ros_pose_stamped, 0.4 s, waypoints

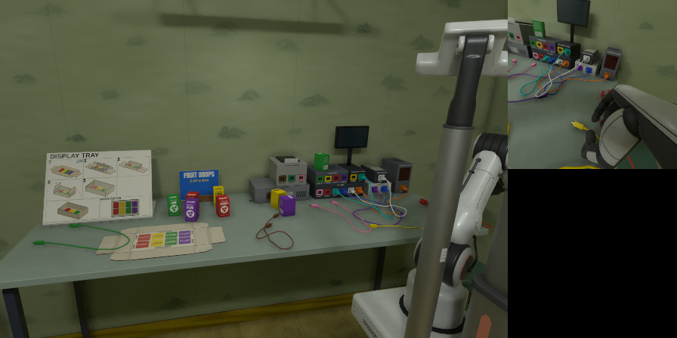R 459 -442 853, 6 42 -91, 100 -2 6, 9, tips 25 45 155, 25 89 156, 9 61 105, -14 57 94, -31 56 85. Base. Camera -563 670 1391, 94 -21 -27, -21 -98 1
pose: {position: {x: 0.4592, y: -0.4418, z: 0.8535}, orientation: {x: -0.691, y: -0.689, z: -0.172, w: 0.129}}
gripper: {position: 0.0091}
thumb: {thumb_x: 0.0248, thumb_y: 0.0447, thumb_z: 0.1546}
index: {index_x: 0.0251, index_y: 0.0889, index_z: 0.1564}
middle: {middle_x: 0.0089, middle_y: 0.0613, middle_z: 0.1054}
ring: {ring_x: -0.0141, ring_y: 0.0569, ring_z: 0.0937}
little: {little_x: -0.0306, little_y: 0.0556, little_z: 0.0850}
base: {forward: 0.0000, left: 0.0000, turn_left: 0.000}

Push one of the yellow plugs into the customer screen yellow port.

pose: {position: {x: 0.4699, y: -0.4168, z: 0.8269}, orientation: {x: -0.710, y: -0.671, z: -0.173, w: 0.127}}
thumb: {thumb_x: 0.0248, thumb_y: 0.0445, thumb_z: 0.1548}
index: {index_x: 0.0250, index_y: 0.0888, index_z: 0.1564}
middle: {middle_x: 0.0088, middle_y: 0.0615, middle_z: 0.1057}
ring: {ring_x: -0.0138, ring_y: 0.0568, ring_z: 0.0935}
little: {little_x: -0.0304, little_y: 0.0556, little_z: 0.0851}
base: {forward: 0.0000, left: 0.0002, turn_left: 0.000}
